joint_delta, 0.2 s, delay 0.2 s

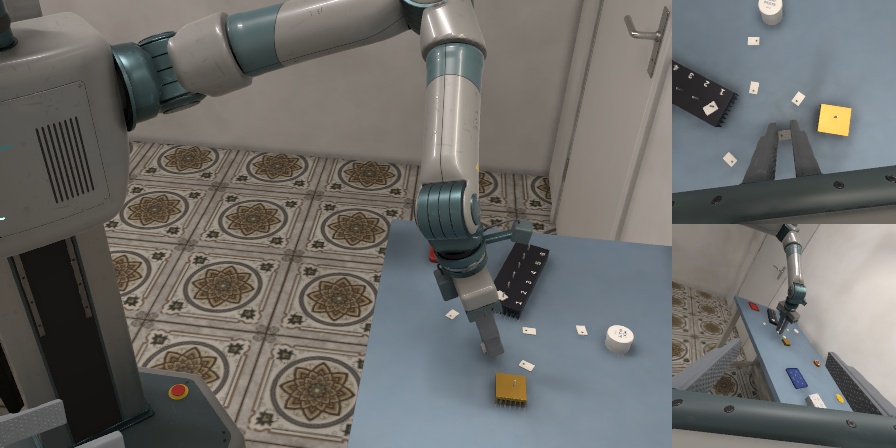R joints 50 29 -17 94 -67 86 -71, 614 -102 264, -9 97 -23, 88 18 43, 128. L joints -57 129 31 108 80 -61 -64, 597 479 31, 16 30 -94, 88 -47 0, 19. Torso joints 618. Camera 1089 -144 792, -67 46 -58, 57 82 0

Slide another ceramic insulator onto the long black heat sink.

R500500500501500500501500 L591416457534493470415481
